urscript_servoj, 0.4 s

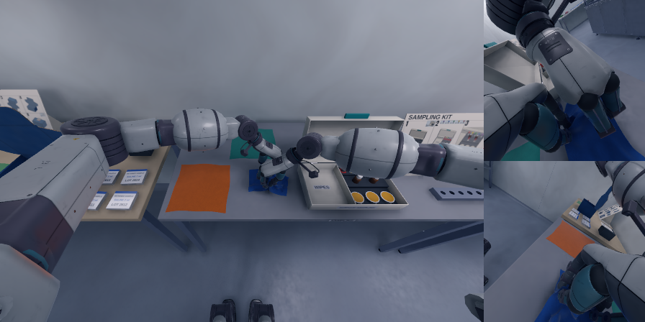R joints 83 56 -97 114 96 -42 -41, 517 -121 57, -1 1 -100, 4 100 1, 0, tips 22 51 151, 31 69 154, 6 68 153. L joints 85 25 -95 93 92 -45 -31, 607 -125 57, 0 1 -100, 3 100 1, 0, tips 22 -48 153, 32 -65 155, 6 -60 153. Torso joints 547. Base. Head 0 50. Camera 134 0 672, 64 0 -77, 0 -100 0
servoj([1.4554, 0.9835, -1.6969, 1.9864, 1.6673, -0.7385, -0.7094]) # right
rq_move(255) # right
set_thumb([0.022, 0.051, 0.151]) # right
set_index([0.031, 0.069, 0.154]) # right
set_middle([0.006, 0.068, 0.153]) # right
servoj([1.4807, 0.4379, -1.6578, 1.6174, 1.5992, -0.7939, -0.5372]) # left
rq_move(255) # left
set_thumb([0.022, -0.048, 0.153]) # left
set_index([0.032, -0.065, 0.155]) # left
set_middle([0.006, -0.060, 0.153]) # left
set_torso([0.547])
set_base([0.000, 0.000, 0.0000])
set_head([-0.0003, 0.8731])

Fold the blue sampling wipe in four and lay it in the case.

servoj([1.4707, 0.9919, -1.6855, 1.9997, 1.6843, -0.7610, -0.7121]) # right
set_thumb([0.025, 0.074, 0.141]) # right
set_index([0.029, 0.052, 0.147]) # right
set_middle([0.007, 0.060, 0.150]) # right
servoj([1.5029, 0.4426, -1.6607, 1.6330, 1.6107, -0.7991, -0.5243]) # left
set_thumb([0.024, -0.077, 0.141]) # left
set_index([0.029, -0.045, 0.146]) # left
set_middle([0.007, -0.054, 0.149]) # left
set_base([0.000, 0.000, -0.0001])
set_head([-0.0016, 0.8731])
